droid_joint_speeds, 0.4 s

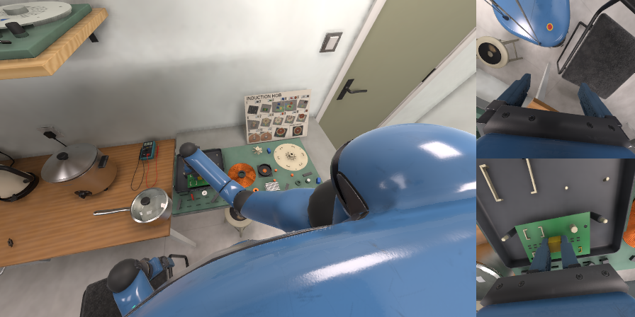R joints -22 25 79 0 -104 -142, 547 -31 870, 0 0 -100, -29 -96 0, 23. L joints 13 -34 137 0 -103 -2, 221 248 861, 0 0 -100, -20 98 0, 94. Torso joints 705. Base. Camera 95 -32 1620, 51 -26 -82, -45 -89 0

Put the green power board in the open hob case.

[0.00, -0.01, -0.08, 0.00, 0.10, 0.00, 1.00, 0.00, 0.00, 0.00, 0.00, 0.00, 0.00, 0.00, 0.000, 0.000, 0.000, 0.000]
